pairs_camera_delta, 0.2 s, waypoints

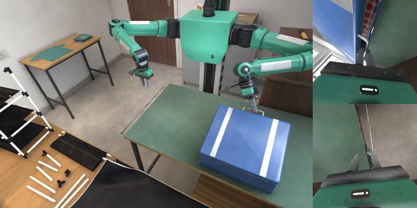R -66 -120 1224, 12 75 65, -83 -28 49, 35. L 486 27 934, 36 92 14, 52 -32 79, 8. Base. Camera 1610, -11 -75 -65

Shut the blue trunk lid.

R: position x=+0 y=+0 z=+0 rotation rx=-0.1 ry=-0.6 rz=-0.4 | L: position x=+7 y=+17 z=+23 rotation rx=+1.1 ry=+1.0 rz=-1.3 grip=-1 | base forward=+0 left=+0 turn_left=+0.0
